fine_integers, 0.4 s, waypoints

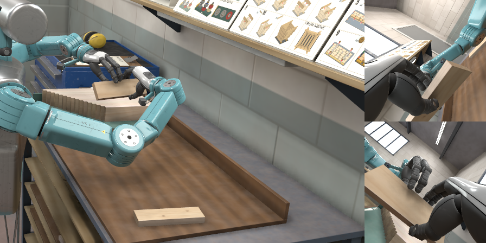R 521 57 213, -19 76 -62, -15 60 79, 51, tips 16 13 124, 21 80 125, 4 80 125. L 468 66 231, 48 -48 -74, -18 77 -61, 30, tips 15 -24 124, 21 -68 125, 4 -69 125. Base. Camera -123 -1660 696, 42 85 -31, 90 -42 10
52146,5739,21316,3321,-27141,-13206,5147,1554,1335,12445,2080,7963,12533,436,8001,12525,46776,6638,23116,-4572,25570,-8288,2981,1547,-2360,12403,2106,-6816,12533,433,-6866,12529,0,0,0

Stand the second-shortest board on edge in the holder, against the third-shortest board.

52130,5733,21348,3320,-27134,-13206,3658,1952,5443,11239,2056,5390,12003,395,6511,12203,46980,5934,22214,-4432,25512,-8368,1795,1555,-2819,12406,2105,-5995,12536,434,-6046,12531,9,0,1
